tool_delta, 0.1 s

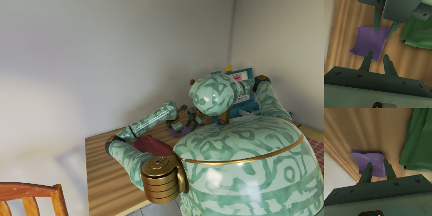R 129 505 831, -40 89 24, 40 40 -82, 33. L 55 483 789, 21 83 51, 39 41 -82, 33. Base. Camera 544, -3 40 92, 100 8 0

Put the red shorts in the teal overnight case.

R498499491492500502503 L504497492492500497503 B500500500
